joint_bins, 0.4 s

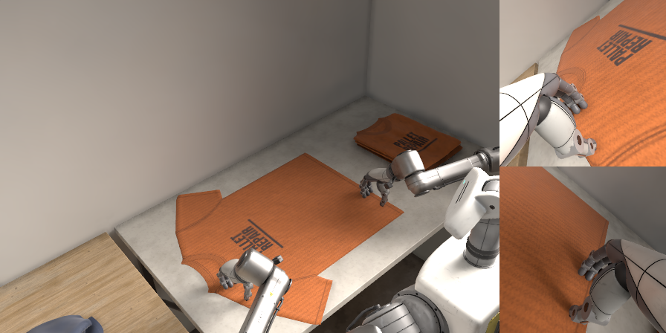R joints 46 76 -57 133 40 -70 75, 577 -292 19, 1 0 -100, 100 1 1, 53, tips 13 16 134, 25 86 135, 6 85 135, -11 86 131. L joints 30 66 -34 133 40 -82 63, 572 303 20, 1 0 -100, -100 -1 -1, 53, tips 13 -16 134, 25 -86 135, 6 -85 135, -11 -86 131. Torso joints 575. Base. Camera -274 799 1195, 66 -45 -60, -61 -79 -8

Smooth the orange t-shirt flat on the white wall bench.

127 127 127 127 126 128 128 130 128 128 128 128 128 128 128 128 128 128 128 128 128 127 127 127 127 129 128 132 128 128 128 128 128 128 128 128 128 128 128 128 128 128 128 128
